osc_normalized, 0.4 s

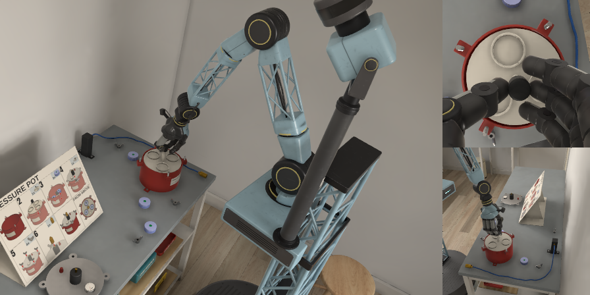R 621 28 191, 31 -7 -95, -9 -99 5, 20, tips 0 -20 175, 30 15 176, 0 24 178, -30 15 176. Camera -314 1270 1355, 39 -72 -58, -77 -60 23

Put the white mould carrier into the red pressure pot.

[-0.002, 0.003, -0.238, 0.000, 0.000, 0.000, 0.93, 0.000, 0.000, 0.000, 0.000, 0.000, 0.000, 0.000, -0.008, 0.000, 0.000, 0.000, 0.000]
